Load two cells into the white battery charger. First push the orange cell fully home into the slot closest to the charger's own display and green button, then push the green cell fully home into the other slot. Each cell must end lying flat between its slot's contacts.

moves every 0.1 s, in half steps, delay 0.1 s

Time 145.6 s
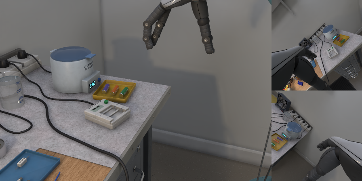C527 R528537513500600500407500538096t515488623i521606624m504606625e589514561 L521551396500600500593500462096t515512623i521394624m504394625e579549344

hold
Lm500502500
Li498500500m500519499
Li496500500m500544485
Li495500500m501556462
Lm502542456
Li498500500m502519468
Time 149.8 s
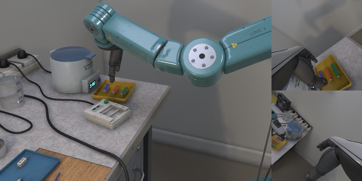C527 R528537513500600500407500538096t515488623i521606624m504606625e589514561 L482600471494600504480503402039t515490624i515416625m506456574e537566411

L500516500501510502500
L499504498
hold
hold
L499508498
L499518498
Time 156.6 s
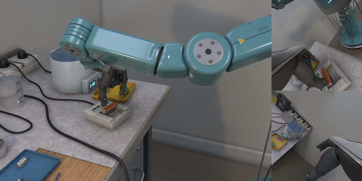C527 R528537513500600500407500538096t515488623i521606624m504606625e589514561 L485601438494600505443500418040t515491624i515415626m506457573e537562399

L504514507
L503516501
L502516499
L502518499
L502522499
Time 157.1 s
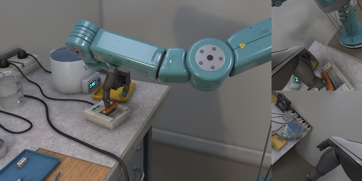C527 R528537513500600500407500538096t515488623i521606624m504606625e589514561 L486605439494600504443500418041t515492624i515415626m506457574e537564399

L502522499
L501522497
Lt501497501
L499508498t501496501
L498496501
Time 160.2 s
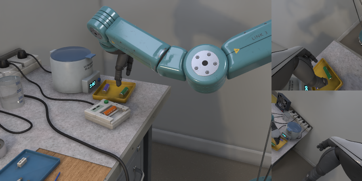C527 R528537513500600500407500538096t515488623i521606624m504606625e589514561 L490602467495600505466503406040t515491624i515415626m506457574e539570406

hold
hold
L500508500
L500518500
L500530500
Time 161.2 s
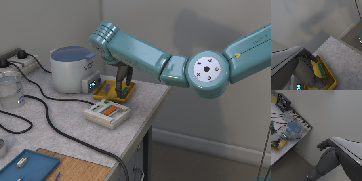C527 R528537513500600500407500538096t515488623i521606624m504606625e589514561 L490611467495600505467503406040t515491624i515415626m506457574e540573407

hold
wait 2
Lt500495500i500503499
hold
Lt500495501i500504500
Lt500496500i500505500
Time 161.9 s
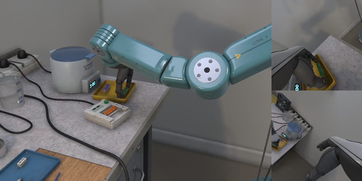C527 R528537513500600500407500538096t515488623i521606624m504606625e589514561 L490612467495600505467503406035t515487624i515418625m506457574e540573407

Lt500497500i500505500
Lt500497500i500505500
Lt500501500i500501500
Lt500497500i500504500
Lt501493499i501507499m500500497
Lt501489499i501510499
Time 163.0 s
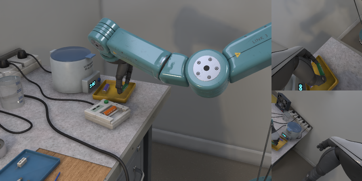C527 R528537513500600500407500538096t515488623i521606624m504606625e589514561 L489605465495600505465503406028t515483624i515424626m506456568e539571406

L494452434500514500500
L491466412502514499500t501489498m500500497
L491482401502514499500
L491496401499514498500
L493504405499516498500m500499498
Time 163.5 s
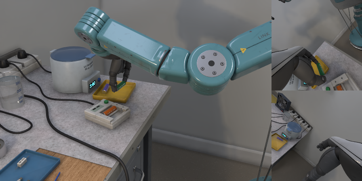C527 R528537513500600500407500538096t515488623i521606624m504606625e589514561 L487597444496600507453504412028t515483624i515424626m506456565e538565397

L493512418500516500500
L494518434500514500500
L496522457500510500500
L499522479500508500500
L499516492
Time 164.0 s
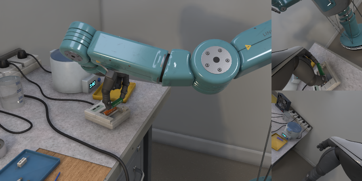C527 R528537513500600500407500538096t515488623i521606624m504606625e589514561 L486602429497600508443505418028t515483624i515424626m506455563e538562393

L499508498498502501500
hold
hold
L499504503
L499510503501502497500
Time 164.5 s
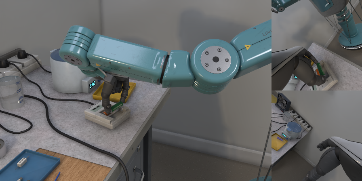C527 R528537513500600500407500538096t515488623i521606624m504606625e589514561 L486603428496600507443504418028t515483624i515424626m506455563e538562394

L499514503
L500512500
L500510500
L500506500
L500504500
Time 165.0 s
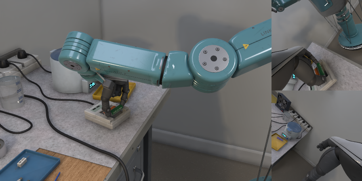C527 R528537513500600500407500538096t515488623i521606624m504606625e589514561 L486606429498600508442505419028t515483624i515424626m506455563e537562395

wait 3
Lt500495499i500506499
Lt500501500i500501500
L500502500i500499500
Lt500501500i500498500
Lt500502500i500498500
L500500500t500503500i500498500
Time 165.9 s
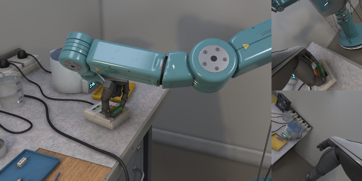C527 R528537513500600500407500538096t515488623i521606624m504606625e589514561 L486606429498600508442505419031t515485624i515421626m506455563e538563395

L500492500t500508500i500493500m500501504
L501484502t500509500i500495500m500500506
L506478511499500503500t500505501m500500506
L513480519497500503500t500501501m500500506e509506482
L517488526495498504500t500498500m500501505e509510484
L519496530
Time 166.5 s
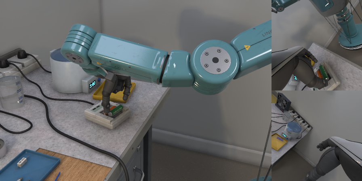C527 R528537513500600500407500538096t515488623i521606624m504606625e589514561 L487602431496600506442502419041t515492625i515416626m506456571e539564392

L515504525499500503500m500500502
L509510514498500501500
L506516504m500500501
L503520501500500500500
L502524499
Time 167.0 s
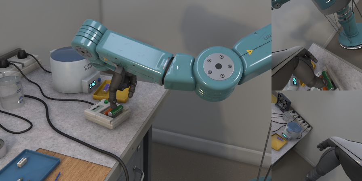C527 R528537513500600500407500538096t515488623i521606624m504606625e589514561 L490604435495600504443500418040t515491624i515416626m506457574e540566392

L502526499
L502520499
L499518498t501498501
L497506499
L498494501t501497501
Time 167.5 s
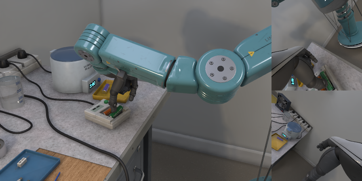C527 R528537513500600500407500538096t515488623i521606624m504606625e589514561 L490606435493600503443498418041t514492624i515416626m506457574e541567392

L503486509
L510482518t501498500
L516492522t500500499
L515504520
L509514514
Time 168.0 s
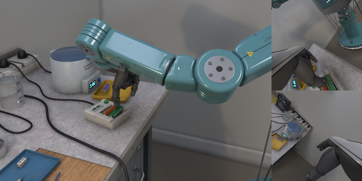C527 R528537513500600500407500538096t515488623i521606624m504606625e589514561 L493604439494600504443500418039t515490624i515416626m506457574e541568392

L506520506t500501500
L504526501
L502530499
L499528498
L501526497
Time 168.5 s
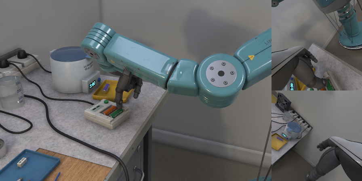C527 R528537513500600500407500538096t515488623i521606624m504606625e589514561 L494606440493600504443499418041t515492624i515416626m506457574e542570392

Lt500498501
hold
hold
L499508496
L501488496t501497501
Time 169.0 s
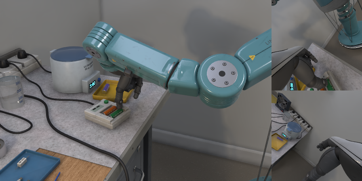C527 R528537513500600500407500538096t515488623i521606624m504606625e589514561 L494606440492600502443497418040t514492624i515416626m506457574e542570392

L503460497
L509432497t501500500e494472481
L520422491e497460465
L528424488e500458456
L533432486e505464458
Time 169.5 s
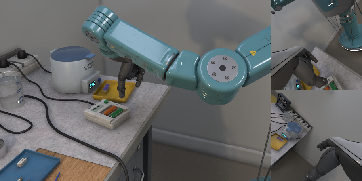C527 R528537513500600500407500538096t515488623i521606624m504606625e589514561 L497593439494600504443500418039t516490625i515416626m506457574e541563385

L533446486e509468459
L530460488e510476467
L523474492
L513488495
hold
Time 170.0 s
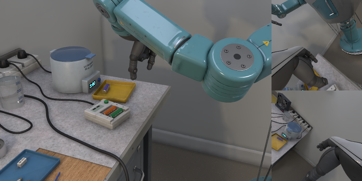C527 R528537513500600500407500538096t515488623i521606624m504606625e589514561 L504581436494600504443500418039t516490625i515416626m506457574e543558378

L500500500
hold
hold
hold
hold
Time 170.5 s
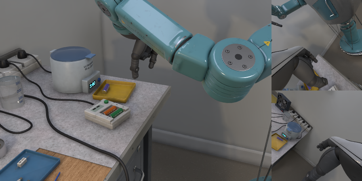C527 R528537513500600500407500538096t515488623i521606624m504606625e589514561 L505581436494600504443500418039t516490625i515416626m506457574e543558378

hold
hold
hold
hold
hold
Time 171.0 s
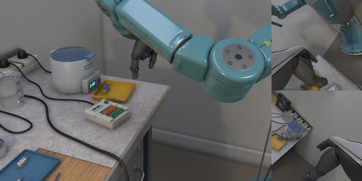C527 R528537513500600500407500538096t515488623i521606624m504606625e589514561 L504581436494600504443500418039t516490625i515416626m506457574e543558378

done
